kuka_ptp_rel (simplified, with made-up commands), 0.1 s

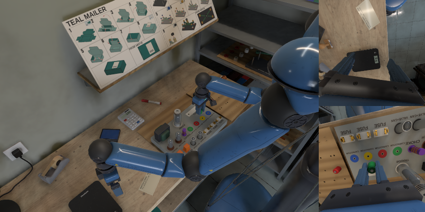R joints -17 5 98 0 -103 27, 448 -101 935, -1 -1 -100, 17 99 -1, 23. L joints 33 27 86 0 -114 26, 501 495 1046, 0 0 -100, -86 50 0, 94. Torso joints 816. Base. Camera 85 670 1880, 44 -52 -73, -80 -59 -7

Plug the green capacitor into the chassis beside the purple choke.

R: PTP_REL {A1 -2.78, A2 1.34, A3 -2.28, A4 0.02, A5 0.96, A6 2.78}
R: GRIP(0.2)
L: PTP_REL {A1 -0.01, A2 -0.03, A3 0.07, A4 0.00, A5 -0.03, A6 0.01}
